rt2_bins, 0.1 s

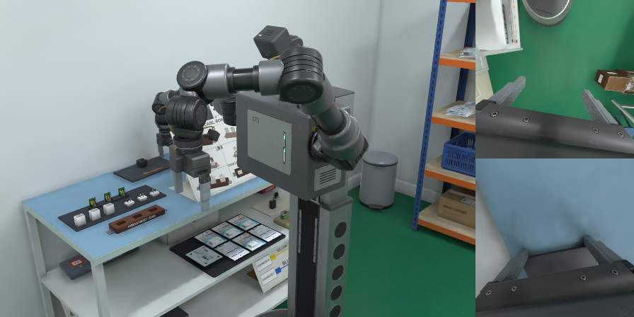R 40 -843 817, -4 -1 -100, -18 98 0, 110. L 540 204 1174, 0 0 -100, 0 100 0, 110. Base. Camera 1081 1134 1703, -55 -75 -38, -80 60 -2

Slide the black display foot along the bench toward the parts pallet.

0 134 129 128 128 128 129 0 128 128 128 128 128 128 0 128 128 128
